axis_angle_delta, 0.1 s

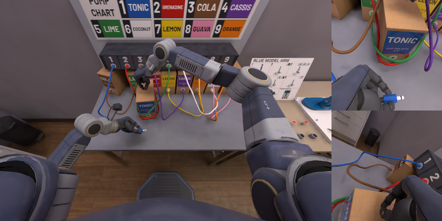R 546 115 1028, 0 0 -100, 34 94 0, 0, tips 15 40 123, 17 52 125, 6 44 68, -10 41 60, -21 41 54. L 358 138 912, -17 -70 -69, -86 -23 45, 4, tips 13 -32 124, 16 -57 125, 6 -45 63, -10 -42 56, -22 -41 51. Base. Head 0 55. Camera 106 1 1449, 57 0 -82, 0 -100 0

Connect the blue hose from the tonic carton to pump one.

right position: 0.0 0.0 0.0; thumb: 0.0 0.2 -0.1; index: 0.0 -0.3 -0.1; middle: 0.0 0.0 0.0; ring: 0.0 -0.1 0.0; little: 0.1 0.0 0.0
left position: 0.2 -0.6 1.2; rotation: -0.08 0.31 0.95 17.4; gripper: 0.0; thumb: 0.7 -3.1 -1.4; index: 0.6 3.1 -1.7; middle: 0.0 0.0 0.0; ring: -0.1 0.0 0.0; little: 0.0 0.0 0.0
base: 0.0 0.0 0.0
head: 0.1 -0.1
